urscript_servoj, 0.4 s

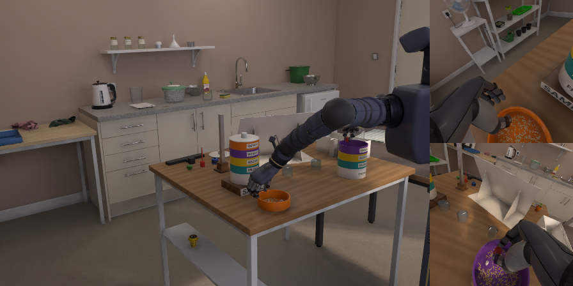R joints 56 17 -62 124 37 -90 72, 422 80 188, -8 33 -94, 95 32 3, 4, tips 17 32 124, 16 57 126, 7 45 62, -10 43 56, -22 42 51. L joints 73 130 -108 126 37 -49 122, 214 609 76, 31 -9 -95, 2 -99 10, 33, tips 15 -23 124, 21 -70 126, 4 -71 126, -12 -71 121, -28 -73 109. Torso joints 681. Base. Camera -1075 1116 654, 93 -24 -26, -26 -97 -4
servoj([0.9808, 0.2938, -1.0774, 2.1705, 0.6529, -1.5738, 1.2632]) # right
rq_move(245) # right
set_thumb([0.017, 0.032, 0.124]) # right
set_index([0.016, 0.057, 0.126]) # right
set_middle([0.007, 0.045, 0.062]) # right
set_ring([-0.010, 0.043, 0.056]) # right
set_little([-0.022, 0.042, 0.051]) # right
servoj([1.2707, 2.2653, -1.8896, 2.2029, 0.6412, -0.8603, 2.1262]) # left
rq_move(167) # left
set_thumb([0.015, -0.023, 0.124]) # left
set_index([0.021, -0.070, 0.126]) # left
set_middle([0.004, -0.071, 0.126]) # left
set_ring([-0.012, -0.071, 0.121]) # left
set_little([-0.028, -0.073, 0.109]) # left
set_torso([0.681])
set_base([0.000, 0.000, 0.0000])

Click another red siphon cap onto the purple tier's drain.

servoj([0.9810, 0.2930, -1.0781, 2.1697, 0.6523, -1.5740, 1.2633]) # right
rq_move(255) # right
set_thumb([0.018, 0.043, 0.121]) # right
set_index([0.018, 0.045, 0.122]) # right
servoj([1.2810, 2.2617, -1.9045, 2.2018, 0.6231, -0.8708, 2.1511]) # left
rq_move(168) # left
set_index([0.021, -0.071, 0.126]) # left
set_ring([-0.012, -0.072, 0.121]) # left
set_little([-0.028, -0.074, 0.110]) # left
